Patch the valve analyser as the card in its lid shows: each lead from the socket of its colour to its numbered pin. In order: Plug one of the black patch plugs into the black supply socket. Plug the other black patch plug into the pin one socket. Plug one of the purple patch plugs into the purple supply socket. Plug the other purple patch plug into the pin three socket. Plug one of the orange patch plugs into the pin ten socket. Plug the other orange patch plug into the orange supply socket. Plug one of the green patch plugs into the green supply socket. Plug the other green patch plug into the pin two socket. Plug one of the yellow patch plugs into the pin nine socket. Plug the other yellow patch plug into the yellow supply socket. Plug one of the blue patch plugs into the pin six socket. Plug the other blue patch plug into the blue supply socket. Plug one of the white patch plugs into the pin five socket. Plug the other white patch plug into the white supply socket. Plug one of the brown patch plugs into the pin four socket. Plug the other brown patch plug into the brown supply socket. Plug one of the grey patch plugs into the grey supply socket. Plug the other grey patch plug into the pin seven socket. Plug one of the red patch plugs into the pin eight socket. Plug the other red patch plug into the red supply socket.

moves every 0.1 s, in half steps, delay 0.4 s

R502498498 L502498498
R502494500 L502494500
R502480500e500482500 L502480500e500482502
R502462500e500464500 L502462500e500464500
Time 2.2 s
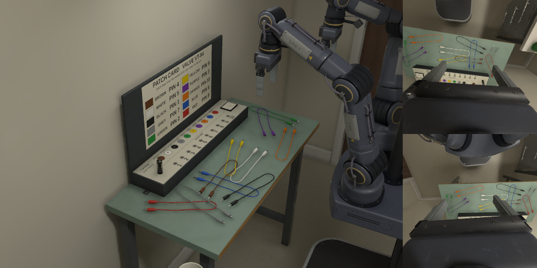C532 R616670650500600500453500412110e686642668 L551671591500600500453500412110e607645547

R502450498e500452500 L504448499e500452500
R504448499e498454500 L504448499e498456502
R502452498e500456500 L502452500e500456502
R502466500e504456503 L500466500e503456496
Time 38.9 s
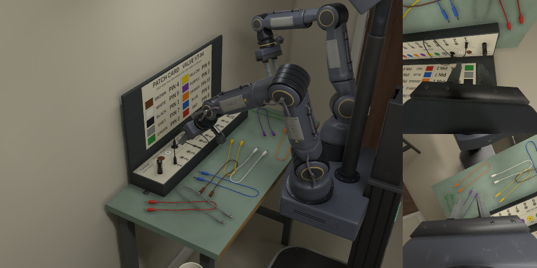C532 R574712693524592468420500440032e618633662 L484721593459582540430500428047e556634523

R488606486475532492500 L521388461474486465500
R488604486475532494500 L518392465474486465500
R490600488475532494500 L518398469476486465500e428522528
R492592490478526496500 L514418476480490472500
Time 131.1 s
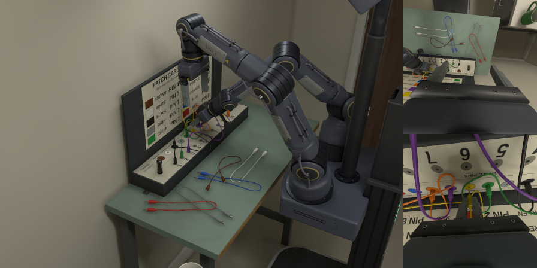C532 R489754672439570537449500414011e571656621 L493672577506600497448501415100e546637530

R504524499
R504526499
R504528499
R504528499
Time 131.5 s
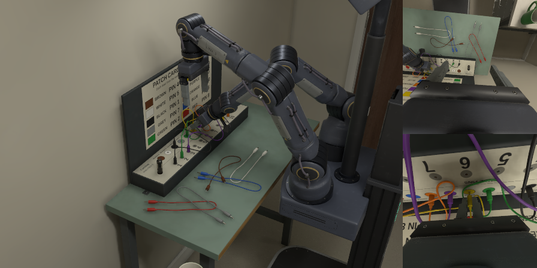C532 R488757672438570537448500414011e569659620 L493672577506600497448501415100e546637530

R504528499
R504526499
R504514499
R504502501
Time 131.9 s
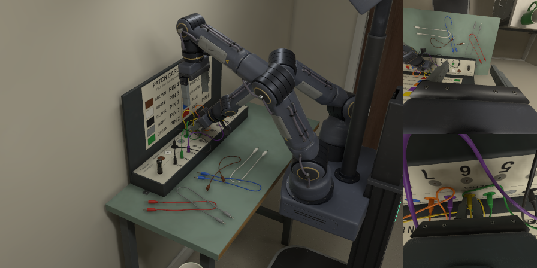C532 R488759672438569537448500414011e568662618 L493672577506600497448501415100e546637530

R504500501
hold
hold
R502500498498500498513
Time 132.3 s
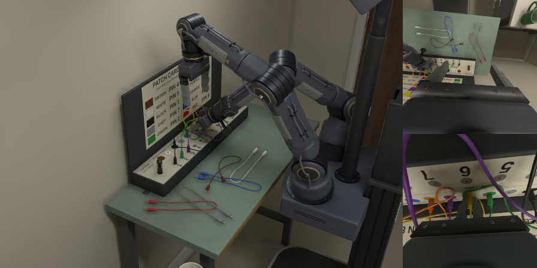C532 R488759672437568538448500414011e568662618 L493672577506600497448501415100e546637530

hold
hold
hold
R504498503500500500500
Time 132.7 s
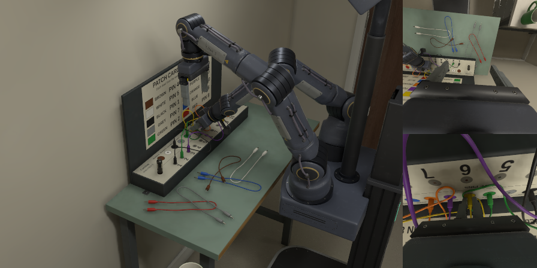C532 R488759672438570537449500414011e568661619 L493672577506600497448501415100e546637530

hold
R508492499 L504504503500504500460
R517480493 L505514505498512498460
R529462483 L506530511495526495460
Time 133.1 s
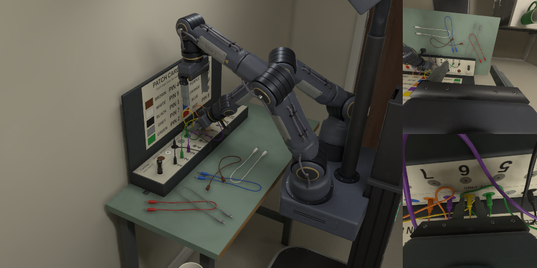C532 R488760672439570536449500414024e568661620 L493672577506600497448501415100e546637530

R543448475498500498500 L507548517492540490500
R553434475497500495500 L509560520490550490500
R557428486497500493500 L511564518488556490460
R563420499493498491500 L513566519488558490460
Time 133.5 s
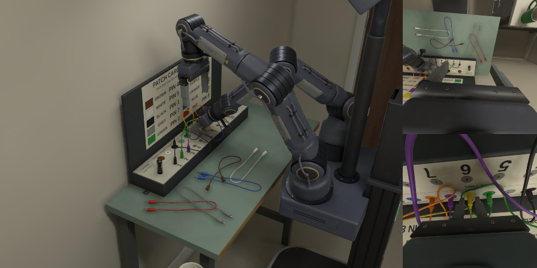C532 R490758671439570537449500414024e570659619 L493673577507600496445501417100e546637530

R566414516490498486500 L511566518485560491470
R569412526489498482540 L509564518485558493500
R572410531489498480540 L509564518485558495500
R574412531489498480540 L507564516484558497500
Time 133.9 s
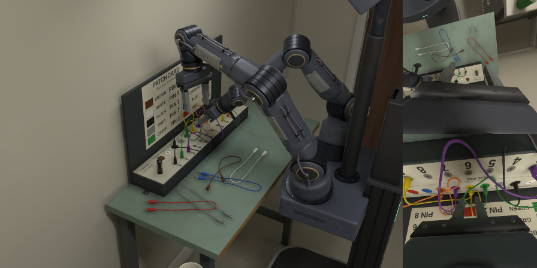C532 R499746667441572535449500414024e581647619 L494685581511599487421500439062e541639532

R579412534489496480540 L507564516484558499500e472518520
R583416535489496480540 L505566517484558501500e472520520
R585420537487498480540 L503566517483558503500e474518522
R587422538487498480538 L503564519483560503500
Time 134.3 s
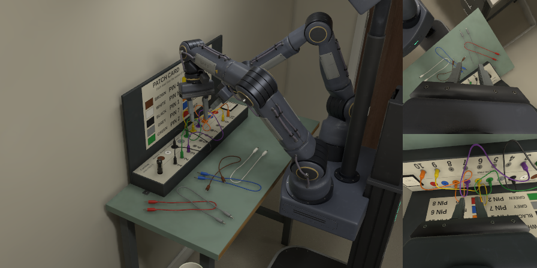C532 R513728671449581529450500413024e602633635 L496699584508596472403501476032e535642536

R585426537489498480500 L503562519485558505500
R587424538490498478500 L502564521484558507500
R585422535490498478500 L502564521486558510500
R587418536490498478500 L502566523486558510500
